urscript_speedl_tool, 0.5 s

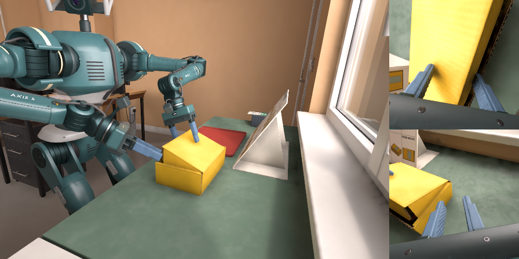R -93 237 528, 87 49 10, 20 -16 -97, 30. L -18 275 732, 33 93 -16, -85 37 38, 67. Base. Camera 380, 1 30 95, 100 -3 0

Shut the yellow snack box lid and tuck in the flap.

speedl(in_tool([0.012, 0.003, 0.024, 0.29, -0.14, -0.19]), a=5) # right
rq_move(255) # right
speedl(in_tool([-0.001, 0.022, 0.002, -0.31, 0.00, 0.00]), a=5) # left
rq_move(0) # left
set_base([0.000, 0.000, 0.000])
